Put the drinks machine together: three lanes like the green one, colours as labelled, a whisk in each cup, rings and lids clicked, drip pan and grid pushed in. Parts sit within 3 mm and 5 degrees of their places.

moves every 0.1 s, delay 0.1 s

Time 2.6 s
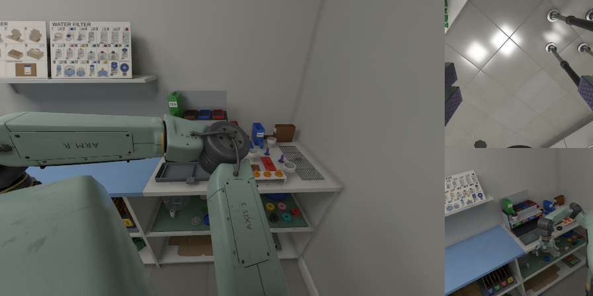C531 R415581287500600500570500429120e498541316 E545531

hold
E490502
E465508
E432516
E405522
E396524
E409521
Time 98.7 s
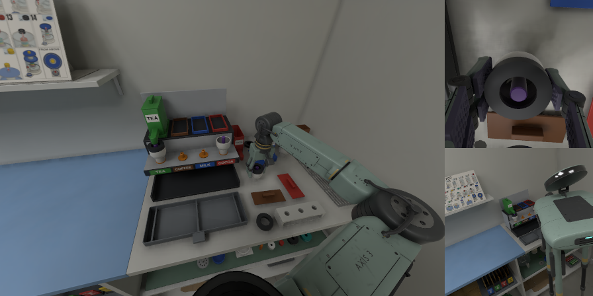C538 R537623364498600504598502521057e583573284 E513538

hold
hold
hold
R501515500
R501516500499501501490
R501502501500500500500
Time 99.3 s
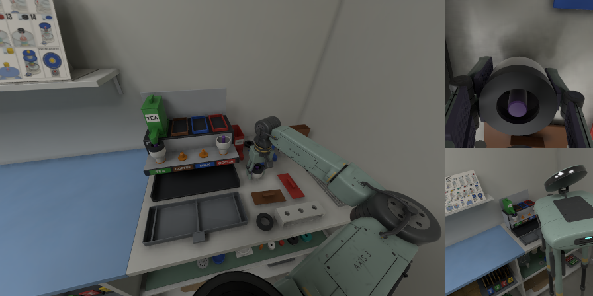C538 R537626364498600504598502520055e583575284 E513538

R501502501499500501500
hold
hold
hold
hold
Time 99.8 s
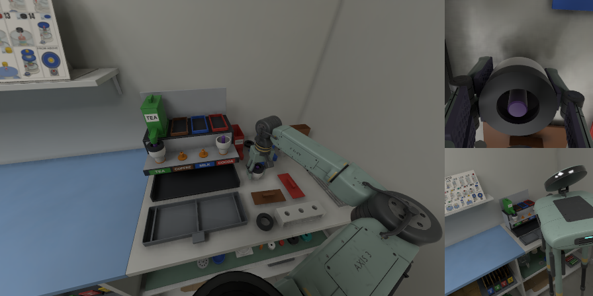C538 R537626364497600504598502521055e583575283 E513538

R500500500500500500500
hold
hold
hold
R500500500500500500526
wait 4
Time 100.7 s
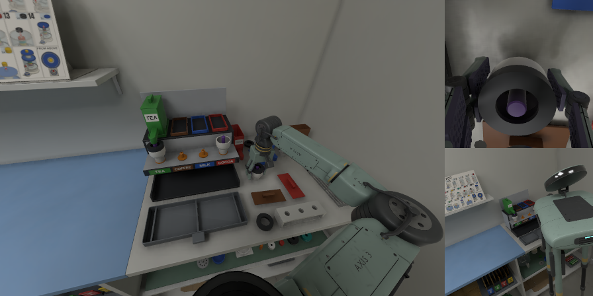C538 R537626364497600504598502521070e583575283 E513538

hold
hold
R500491500499501500500
R501478498
R500473498499500499500
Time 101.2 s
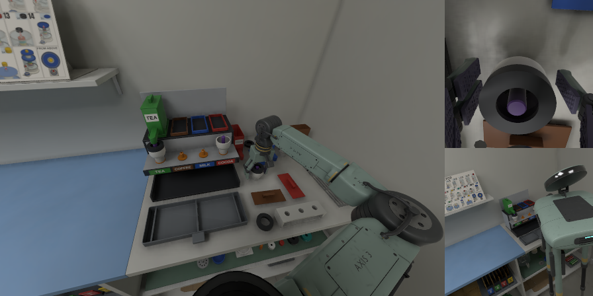C538 R537624364497600503598502520081e582572283 E513538

R499475500498500497497
R498488501497500497500
R499502501
R500508500
hold
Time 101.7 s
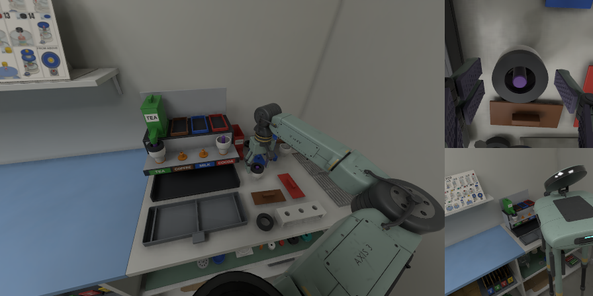C538 R537617363500600500598500520078e581568285 E513538

hold
hold
R501497500
R501494500500500500460
R501495500500500500460
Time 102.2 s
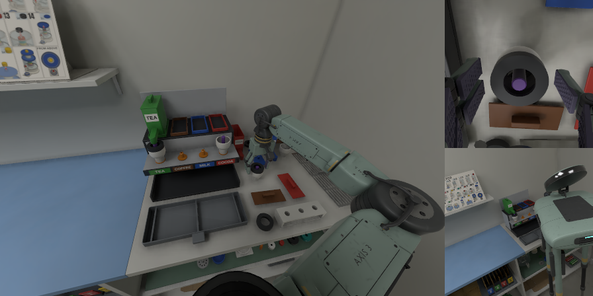C538 R537616363500600500598500520078e581568285 E513538

R501498500500500500460
R500500500500500500460
R500500500500500500460
R500500500500500500460
R500500500500500500490
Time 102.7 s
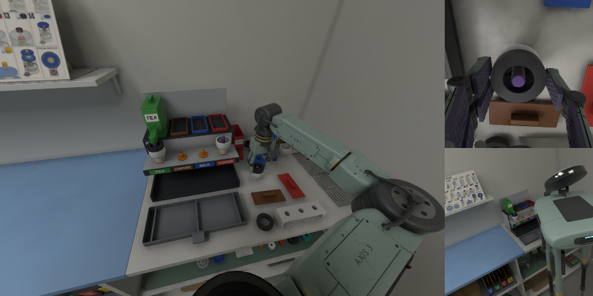C538 R537616363500600500598500520058e581568285 E513538

R500500500500500500490
R500501500500500500490
hold
hold
hold
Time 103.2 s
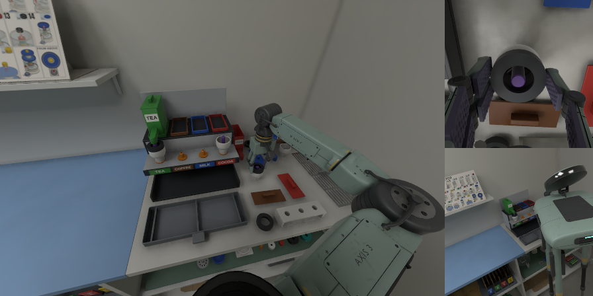C538 R537616363500600500598500520057e581568285 E513538

R500496500
R500492500
R500490500
R500491500
R500494500
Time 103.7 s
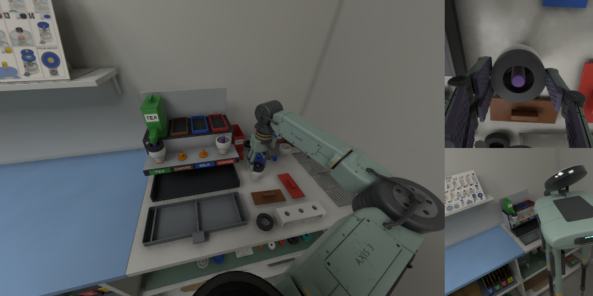C538 R537612363500600500598500520057e580566285 E513538

hold
hold
hold
R493489491
R485477480
R478464471
